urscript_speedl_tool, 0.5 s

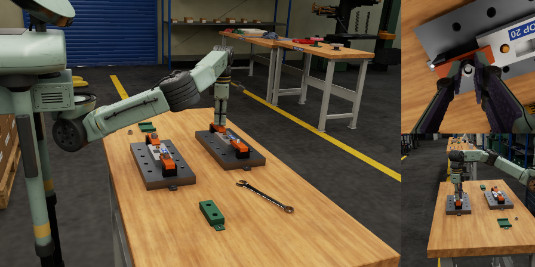R 88 447 1342, 0 100 0, -4 0 -100, 16. Base. Camera 540, 1 35 94, 100 -3 0

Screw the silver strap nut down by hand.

speedl(in_tool([0.000, 0.001, 0.000, 0.00, 0.00, 2.17]), a=5)
rq_move(254)
set_base([0.000, 0.000, 0.000])
